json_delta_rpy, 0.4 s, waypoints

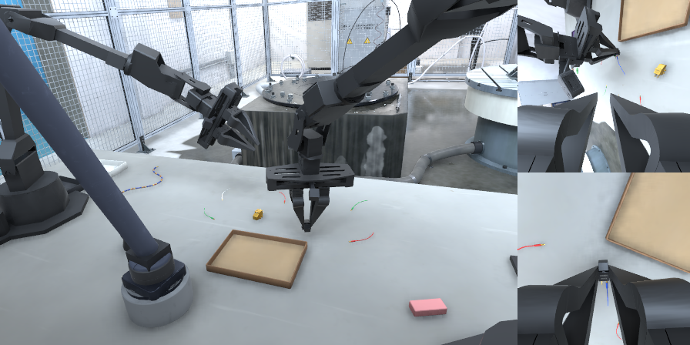R 256 -127 876, 1 8 -100, -60 80 6, 11. L 304 14 993, 9 -82 -56, -10 56 -83, 15. Camera -251 -371 1240, 75 51 -42, 53 -84 -7

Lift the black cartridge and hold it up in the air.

{"right": {"position": {"x": 8.7, "y": 20.1, "z": 33.4}, "rotation": {"roll": 11.7, "pitch": 8.0, "yaw": -10.6}, "grip": 0.02}, "left": {"position": {"x": -0.6, "y": -12.7, "z": -18.1}, "rotation": {"roll": 0.4, "pitch": 0.9, "yaw": -0.1}}}
